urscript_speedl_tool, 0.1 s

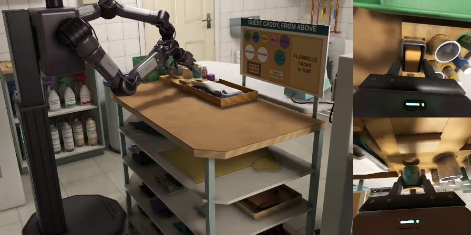R 85 440 1918, 61 69 38, -53 1 85, 49. L -49 445 2019, 7 99 -12, 88 0 48, 56. Base. Camera 528, -1 34 94, 100 4 0

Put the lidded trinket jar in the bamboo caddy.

speedl(in_tool([0.018, 0.001, 0.027, 0.00, 0.00, 0.00]), a=5) # right
rq_move(148) # right
speedl(in_tool([0.004, 0.007, 0.032, 0.00, 0.00, 0.00]), a=5) # left
rq_move(133) # left
set_base([0.000, 0.000, 0.00])
